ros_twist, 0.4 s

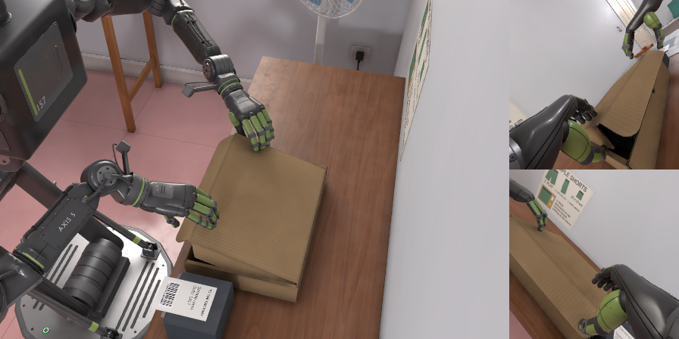R 439 -118 142, 29 10 -95, 91 28 31, 69, tips 15 5 124, 21 89 125, 4 89 125, -13 89 122, -27 90 109. L 492 165 103, 39 -38 -84, -59 60 -55, 56, tips 15 -11 124, 21 -82 125, 4 -82 125, -12 -83 122, -28 -85 109. Base. Camera 734 -757 1041, -17 66 -73, 97 25 0

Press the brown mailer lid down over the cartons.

right_twist: {linear: {x: -0.009, y: 0.144, z: -0.008}, angular: {x: -0.02, y: 0.12, z: -0.37}}
right_gripper: {position: 0.069}
right_thumb: {thumb_x: 0.000, thumb_y: 0.000, thumb_z: 0.000}
right_index: {index_x: 0.000, index_y: 0.000, index_z: 0.000}
right_middle: {middle_x: 0.000, middle_y: 0.000, middle_z: 0.000}
right_ring: {ring_x: 0.000, ring_y: 0.000, ring_z: 0.000}
right_little: {little_x: 0.000, little_y: 0.000, little_z: 0.000}
left_twist: {linear: {x: 0.001, y: 0.002, z: -0.001}, angular: {x: 0.00, y: 0.00, z: 0.00}}
left_gripper: {position: 0.054}
left_thumb: {thumb_x: 0.000, thumb_y: 0.000, thumb_z: 0.000}
left_index: {index_x: 0.000, index_y: 0.000, index_z: 0.000}
left_middle: {middle_x: 0.000, middle_y: 0.000, middle_z: 0.000}
left_ring: {ring_x: 0.000, ring_y: 0.000, ring_z: 0.000}
left_little: {little_x: 0.000, little_y: 0.000, little_z: 0.000}
cmd_vel: {linear: {x: 0.000, y: 0.000}, angular: {z: 0.000}}
